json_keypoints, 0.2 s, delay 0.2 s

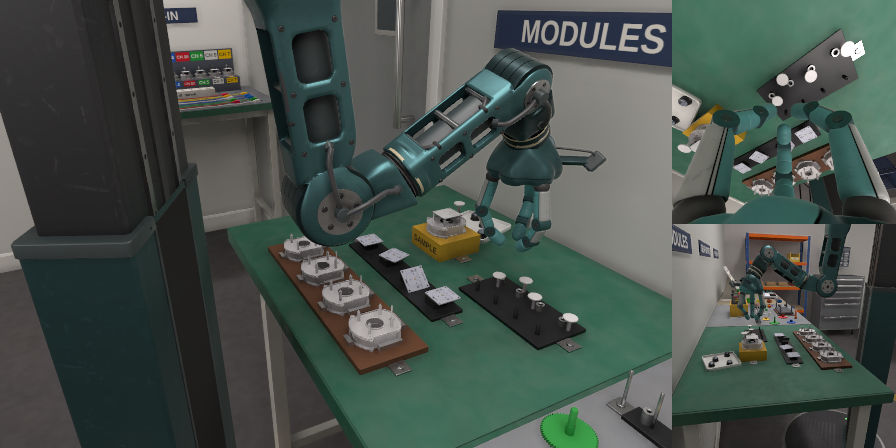R 380 145 101, 0 0 -100, -65 -76 0, 21, tips 0 -19 152, 16 9 153, -16 9 152. Base. Camera 122 -511 429, -1 91 -42, 100 0 -2
{"arm": {"points": [380.3, 145.2, 221.1, 393.5, 161.0, 101.1, 366.9, 129.8, 101.1], "thumb": [0.0, -18.9, 152.5], "index": [16.0, 9.2, 152.6], "middle": [-16.4, 9.5, 152.4]}, "base": [0.0, 0.0, 0.000]}

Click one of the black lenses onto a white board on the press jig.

{"arm": {"points": [385.1, 186.8, 219.1, 392.5, 206.2, 99.1, 377.7, 167.5, 99.1], "thumb": [0.0, -19.3, 152.2], "index": [16.1, 9.7, 152.8], "middle": [-16.8, 9.5, 152.6]}, "base": [0.2, 0.0, 0.000]}
